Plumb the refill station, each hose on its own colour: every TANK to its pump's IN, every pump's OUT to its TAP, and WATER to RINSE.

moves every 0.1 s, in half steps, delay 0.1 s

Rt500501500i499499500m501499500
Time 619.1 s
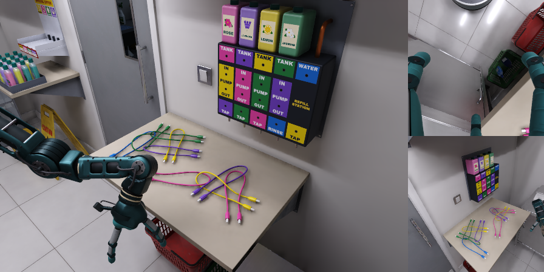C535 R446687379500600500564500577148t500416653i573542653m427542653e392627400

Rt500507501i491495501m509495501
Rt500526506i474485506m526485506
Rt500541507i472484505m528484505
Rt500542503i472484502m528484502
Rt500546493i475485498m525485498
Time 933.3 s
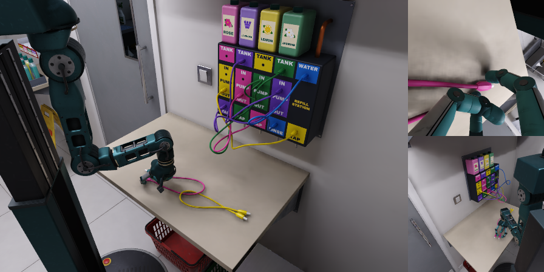C535 R440707463444578527430438534036t500529606i522513652m478512652e397655433

Ri490494500
Ri480488491
Ri492495497m514492499
Ri498499500m522487489
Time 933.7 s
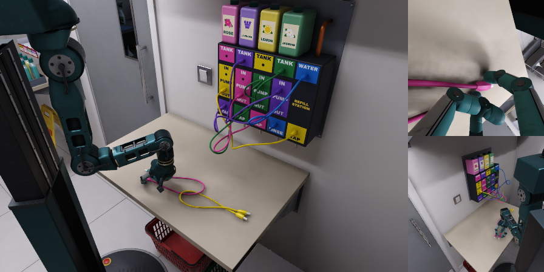C535 R440706463444578527430437534029t500529606i513507650m478513652e397655433

Ri485491493m523487486
Ri479488486m523487485
R500504498m522487484
hold
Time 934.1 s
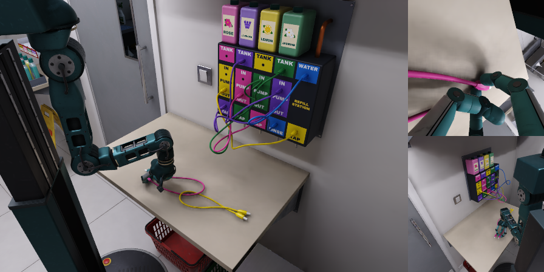C535 R440706463444578527430437534023t500529606i514508651m487507650e397655433

hold
Ri479488486
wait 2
R506490499496502497500
R512476501491504494500
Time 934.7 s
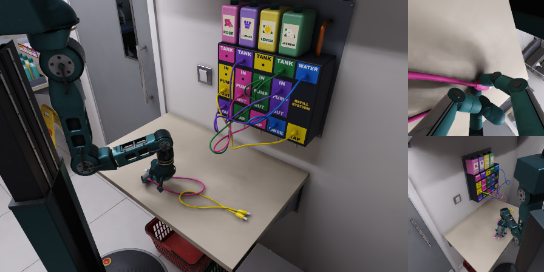C535 R440706463444578527430438534023t500529606i513508650m487507650e397655433

R532462503477514483500
R551456502462524467500
R566454508457534452500
R573454513459536442500
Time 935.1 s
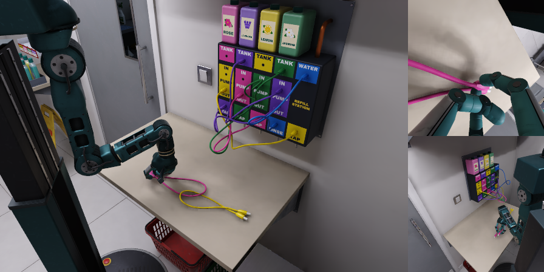C535 R446700463456588519427453550023t500529606i513508650m487507650e400655434

R576446520467536436500
R575438524476534432500
R571426529483532427500
R564416534489528424500
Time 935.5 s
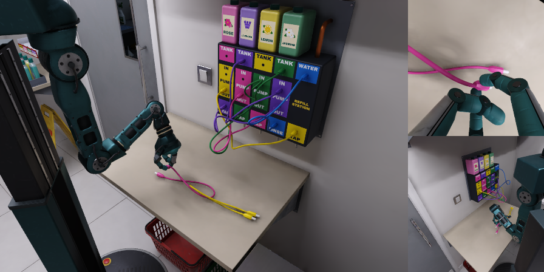C535 R463689466502600502433500574023t500529606i513508650m487507650e404655436

R551406537495524425500
R541402537499520426500
R529396537503518429500
R517394536504514431500
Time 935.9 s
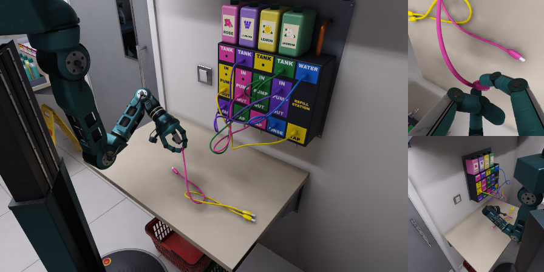C535 R476667474557582493460536584023t500529606i513508650m487507650e407654442

R504392538506512434500
R494390538505510436500
R482392535503508439500
R473394533502508441500
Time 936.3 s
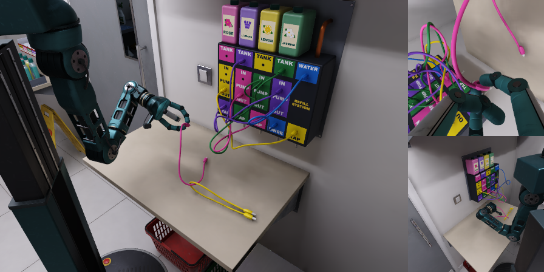C535 R478647481584553490483544588023t500529606i513508650m487507650e407654447

R462396533500508443500
R454398533497510446500
R447404536490514449500
R451408541483518454500
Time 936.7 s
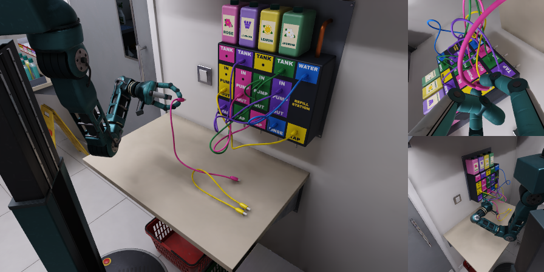C535 R469622489598512484509546588023t500529606i513508650m487507650e406652457

R482420547474524466500
R522438550469530483500
R571468531479522502500
R606494510497506514500
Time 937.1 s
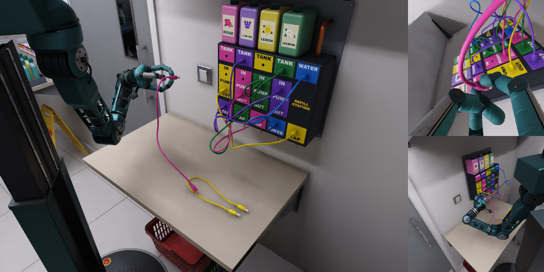C535 R468606498594488467534557575023t500529606i513508650m487507650e411647471

R621510491515492515500
R621516480528486514500
R618516474536480512500
R616516471543476507500
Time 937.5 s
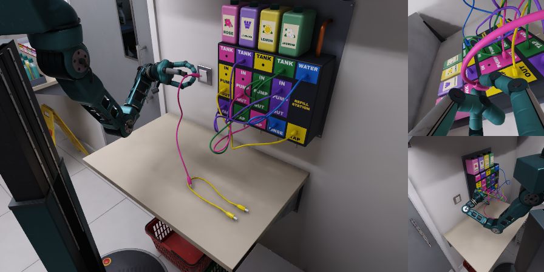C535 R492608496595501470525551582023t500529606i513508650m487507650e420644473

R615512469549472502500
R607510465549474498500
R591508464542478496500
R571508464531486496500
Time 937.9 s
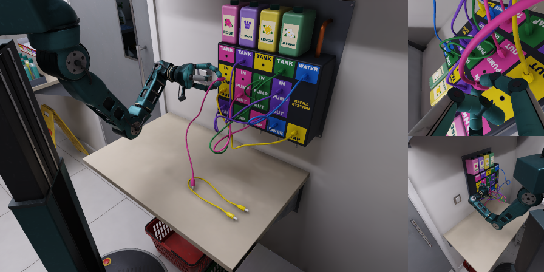C535 R515610491599508488510522597023t500529606i513508650m487507650e428644468

R547508471521492498500
R526506481
hold
R502502498500498500500
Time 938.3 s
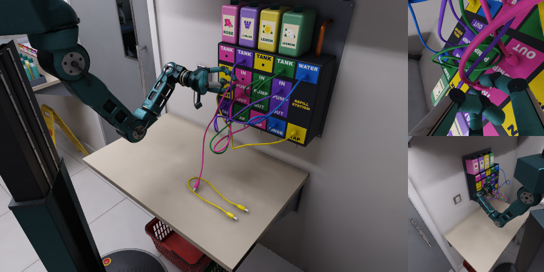C535 R524611486600508494505510599023t500529606i513508650m487507650e430645465

hold
R500500498
hold
hold
